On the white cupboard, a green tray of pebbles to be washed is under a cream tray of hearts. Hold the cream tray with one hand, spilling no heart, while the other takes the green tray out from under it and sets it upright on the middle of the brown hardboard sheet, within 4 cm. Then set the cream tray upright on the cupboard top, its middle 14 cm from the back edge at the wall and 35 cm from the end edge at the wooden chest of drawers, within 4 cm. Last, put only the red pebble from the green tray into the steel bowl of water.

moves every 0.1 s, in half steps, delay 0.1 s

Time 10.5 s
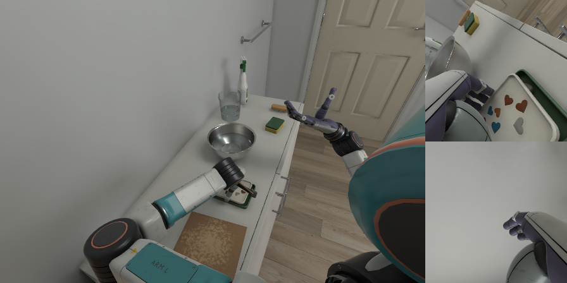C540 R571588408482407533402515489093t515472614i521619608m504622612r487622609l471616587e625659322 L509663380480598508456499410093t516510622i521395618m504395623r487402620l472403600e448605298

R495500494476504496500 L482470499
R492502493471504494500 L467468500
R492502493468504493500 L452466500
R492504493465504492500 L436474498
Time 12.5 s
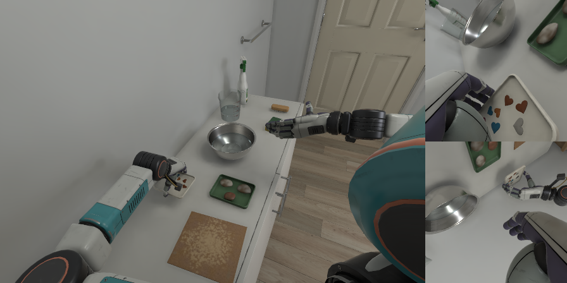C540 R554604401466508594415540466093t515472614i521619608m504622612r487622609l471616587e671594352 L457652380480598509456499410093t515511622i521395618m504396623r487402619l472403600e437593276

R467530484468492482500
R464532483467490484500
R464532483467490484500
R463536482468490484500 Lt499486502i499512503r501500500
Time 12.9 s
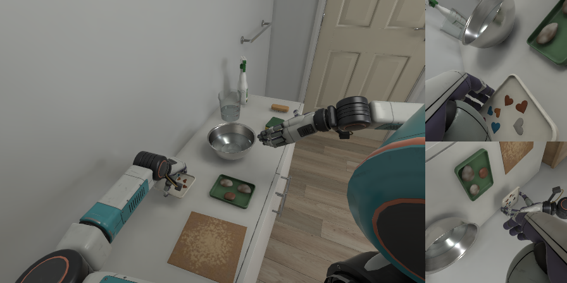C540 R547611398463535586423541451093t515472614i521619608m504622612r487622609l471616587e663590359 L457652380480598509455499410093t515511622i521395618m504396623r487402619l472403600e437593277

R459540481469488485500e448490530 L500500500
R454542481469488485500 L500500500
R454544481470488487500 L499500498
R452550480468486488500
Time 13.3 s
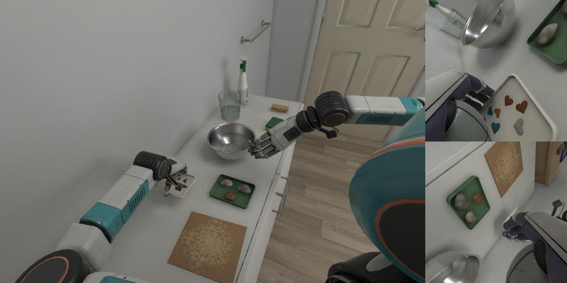C540 R538621393462558572433536436093t515472614i521619608m504622612r487622609l471616587e652588366 L457652380480598509456499410093t515511621i521396619m504396623r488401619l472403600e437593277

R449554479466484489500
R445556476469484490500
R445560475470486492500 L502498499
R442564474468486493500
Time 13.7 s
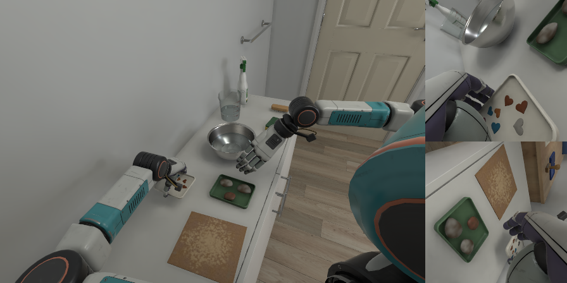C540 R526634388460576551443524421093t515472614i521619608m504622612r487622609l471616587e637592371 L457653380480598509456499410093t515511621i521396619m504396623r488401619l472403600e437593276

R440566474469486494500
R443562475472486497500
R453552478478490499500e437534498 L500498500
R467536484484494498500
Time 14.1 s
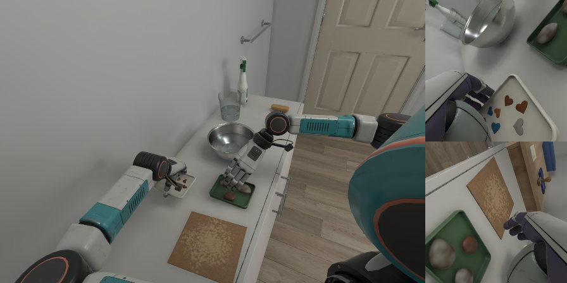C540 R513649382459586529453506412093t515472614i521619608m504622612r487622609l471616587e621602372 L457653380480598509456499410093t515511621i521396619m504396623r488401619l472403600e437593276

R478524490491496500500
R489510496496498500500
R499502498 Lt500487502i500511503r500501500
hold
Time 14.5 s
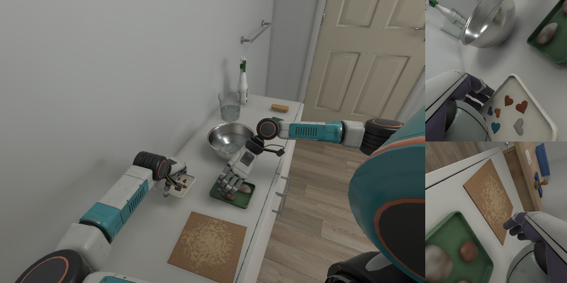C540 R509653380459588522455501411093t515472614i521619608m504622612r487622609l471616587e614605372 L457652380480598509456499410093t515511621i521396619m504396623r488401619l472403600e437593277

hold
R500512500
R499526498
R498540496 L501498497r500499500
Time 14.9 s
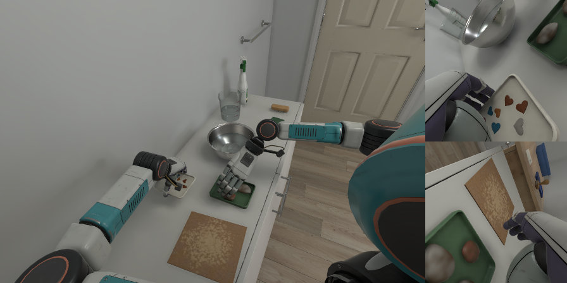C540 R509655380459589522455501411093t515472614i521619608m504622612r487622609l471616587e614606371 L457653380480598509456499410093t515511621i521396619m504396622r488402619l472403600e437593277

R497548497
R500546500500498500500
R503534501 Lr500501501
R502526499
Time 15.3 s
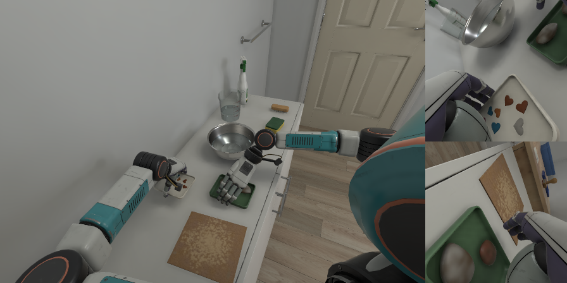C540 R508665379459588521456501410093t515472614i521619608m504622612r487622609l471616587e612611370 L457653380480598509456499410093t515511621i521396619m504396622r488401619l472403600e437593276

R500520500e497504499
R500510500
R499500498
R498498496
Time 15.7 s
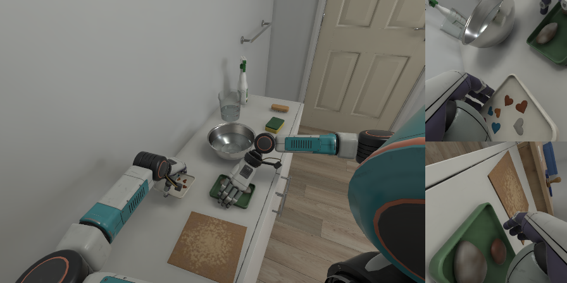C540 R508668380458588521456501410093t515472614i521619608m504622612r487622609l471616587e612613369 L457653380480598509456499410093t515511621i521396619m504396623r488402620l472403600e437593277

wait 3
R502498499
hold
hold
Rt500502501m500498502r500496502
Rt500507502i500497503m500495504r500493505l501497503
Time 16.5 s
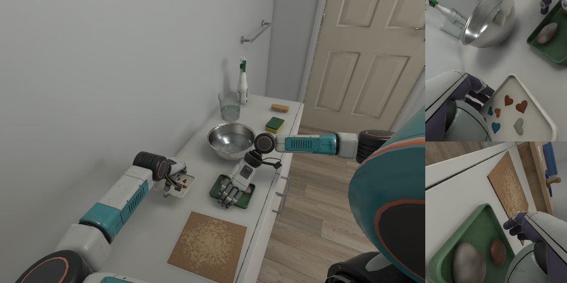C540 R508668379458588521456501410093t515472614i521619608m504622612r487622609l471616587e612613369 L457652380480598509456499410093t515511621i521396619m504396623r488402620l472403600e437593276

Rm500495504
Ri500496503m500494504r500495503l501497503
Rt500501500i500495503m500494503r500494504l500496504
Rt500500499i500495503m500494503r500494504l500495504
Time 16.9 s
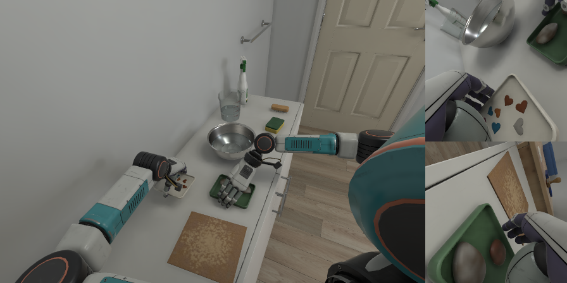C540 R508668379458588521456501410093t515478617i521616611m504616616r487615614l471613590e612613369 L457652380480598509456499410093t515511621i521396619m504396623r488402620l472403600e437593276

R501498497t500501499i500496503m500495503r500495503 Li500512503
Rt500504502i500496503m500496503r500494503l500495503
R500500500i500496503m500496503r500493502l500495504 L500500500
Rt500504502i500495503m500495502l500495504
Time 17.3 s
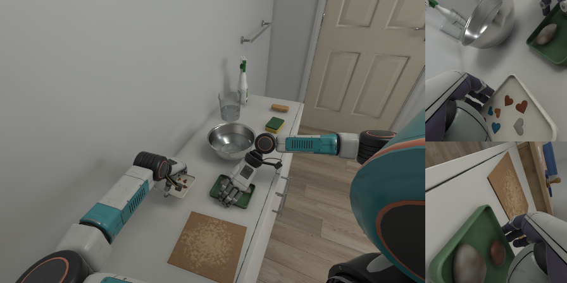C540 R509668379458588521456501410093t515480617i521611615m504610620r488609618l471608594e612613369 L457652380480598509455499411093t515511621i521396619m504396623r488402620l472403600e437593276

R499498498t500504502i500499500m500495501r500496501l500496503 L500498500
Rt500500499m500495501r500495500l500496503
Rt500501500i500497501m500501500r500499500l500496502 L500498500
Rt499509502i500493503m500499500
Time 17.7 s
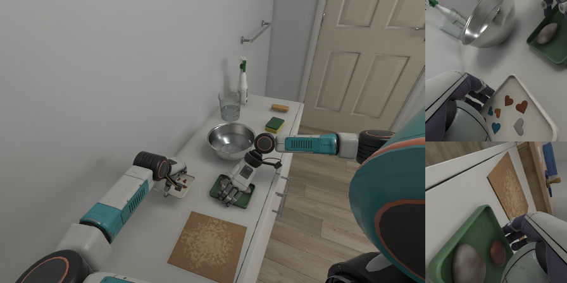C540 R508668379458588521456501410093t515483619i521609616m504606622r488602620l471602598e612613369 L457652380480598509456499410093t515511621i521396619m504396623r488402620l472403600e437593277

Rt499519505i500489504m500496501r500502500
Rt500524505i500487504m500493501r500501500
R500498500i500486504m500491501r500499500
R499492498t501520503r500499500
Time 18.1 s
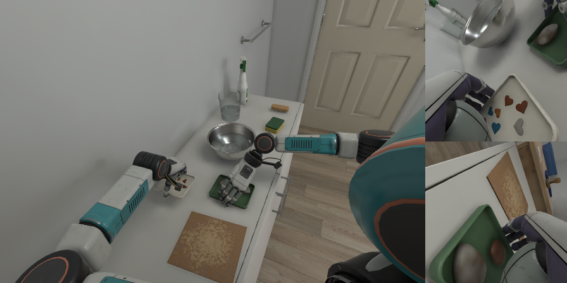C540 R508668379458588521456501410093t514487620i521609616m504607622r487603619l471599600e612613369 L457652380480598509456499410093t515511621i521396619m504396623r488402620l472403600e437593277

R499484494t501519502i500485505m500490502
R493472484
R486466469
R478466451500496500500t498517502i499483505m500489502
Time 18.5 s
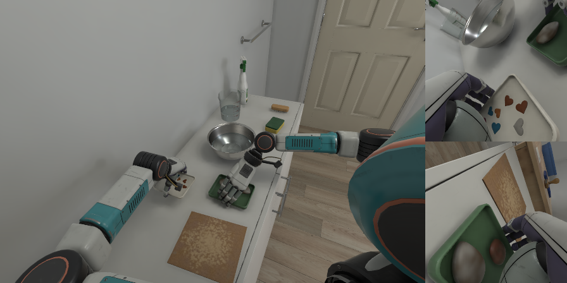C540 R508665378459588521456501410093t517488621i521610616m504608622r487602619l471599600e612611370 L457652380480598509456499410093t515511621i521396619m504396623r488402620l472403600e437593277

R474472437500492500500
R466480425500486500500e472492502
R462490416500482500500e460496498
R460494413500482500500e454500495
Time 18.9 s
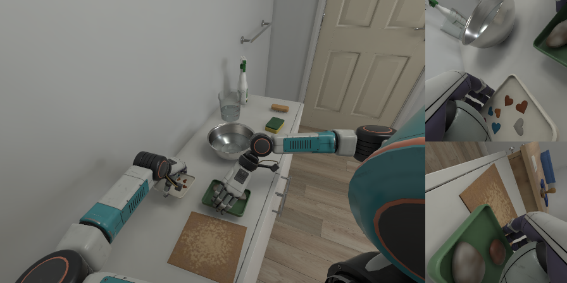C540 R502659365457588519461501408093t517488621i521610616m504607622r487602619l471599600e608609370 L457652380480598509456499410093t515511621i521396619m504396623r488402620l472403600e437593277

R461496414500482500500t497517502i500483505e452504491
R464500415499482503500e451506489
R466506421498484501500 L500502500
R470514434500488500500 L500510500
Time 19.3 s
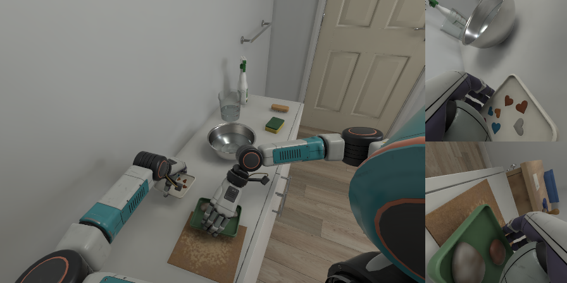C540 R493659346455588513475501403093t516488621i521609616m504607622r487602619l471599600e598610369 L457652380480598509456499410093t515511621i521396619m504396623r488402620l472403600e437593277

R476522447 L501518497
R484524461500498500500 L501530497
R490524474 L500538500
R496520486t498516501m500488502 L501536502
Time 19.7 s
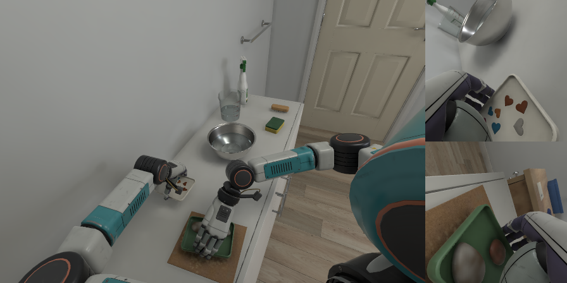C540 R487664333455588510480501402093t516488621i522609616m504607622r487602619l471599600e590613365 L457657380480598509456499410093t515511621i521396619m504396623r488402620l472403600e437594277

R499516494 L503524501
L503510501
L502504499
hold
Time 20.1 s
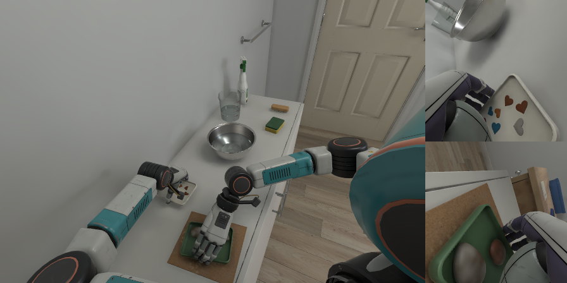C540 R487667332454588510480501402093t515488621i521609616m505607622r487602619l471599600e589615364 L457662380480598509456499410093t515511621i521396619m504396623r488402620l472403600e438597278

L498498496
R500502500t499511501i500487504m500491501
Rt500504501i500496502m500497501
Rt500499500i500501500m500501500
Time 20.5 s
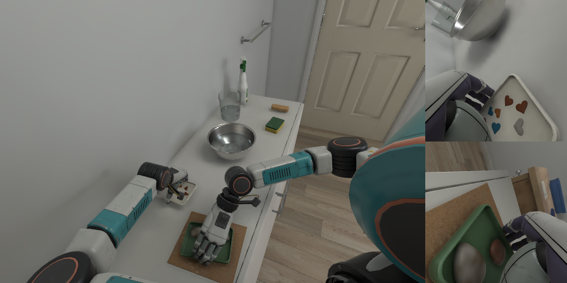C540 R487667332455588511480501402093t515488621i521610616m505608622r487602619l471599600e589615364 L457663380480598509456499410093t515511621i521396619m504396623r488402620l472403600e438596277

Rm500501500r500501500l500501499
Rt500499499i500499500m500500499r500502500l500502499
Ri500501499m500501499r500502500
Rt500497498i500502498m500503498r500503500l500504498 Lt499486502i499513504m500509502r500499500
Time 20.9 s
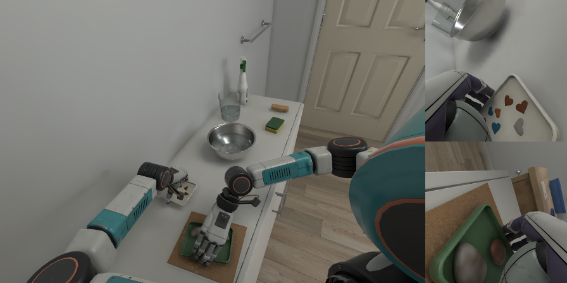C540 R487667332454588510480501402093t515486621i521612615m505610622r487603619l471600599e589615364 L457663380480598509456499410093t515511621i521396619m504396623r488402620l472403600e438596277

Rt500494496i500505495m500507495r500508496l500508495
Rt502490495i500506494m500509494r500513493l500511492
Rt500490495i500507494m500509493r500514491l500509493
Rt500494497i500503497l500506495
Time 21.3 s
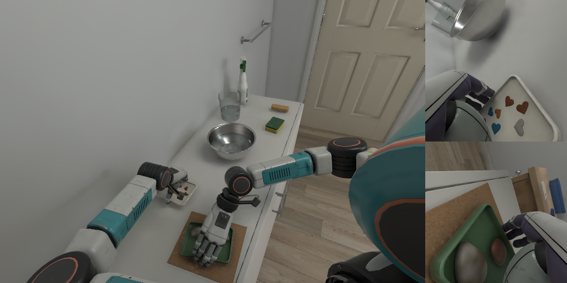C540 R487667332454588510480501402093t515480617i521617611m505616617r487611616l471608594e589615364 L457663380480598509456499410093t515512621i521397619m504397623r488401620l472403600e438596277

Rr500506496l499505495
R500496500t500498499 L500500500
R500488500r500501499 L500508500
R501476497l500501499 L502516499
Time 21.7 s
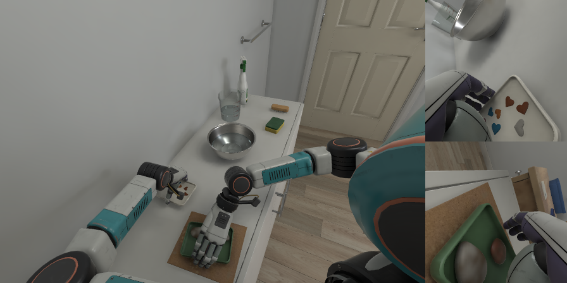C540 R486667332454588510480501402093t515476615i521620608m505621613r487622609l471615588e589615364 L456663380480598509456499410093t515512621i521397619m504397623r488401620l472403600e438596277

R501464497t500498499 L502520499
R500454500e499472513 L500522500
R500446500e498466514 L499518498e502502504
R500442500 L499512498
